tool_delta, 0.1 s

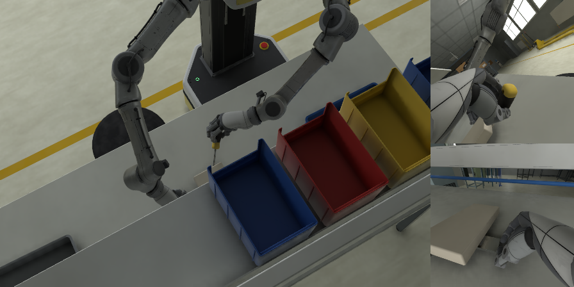R -103 1874 587, 48 84 27, 48 1 -88, 2, tips 17 37 122, 19 64 123, 7 47 80, -11 43 72. L -12 1800 809, -44 87 -20, 88 47 11, 24, tips 15 -30 134, 26 -70 136, 8 -70 135, -11 -65 131. Camera 1878, -1 92 39, 100 1 0

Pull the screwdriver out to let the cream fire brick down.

R516500509500501500500t500500500i500499500m500500501r500500500 L500500500500500500485t504470489i497519494m499509497
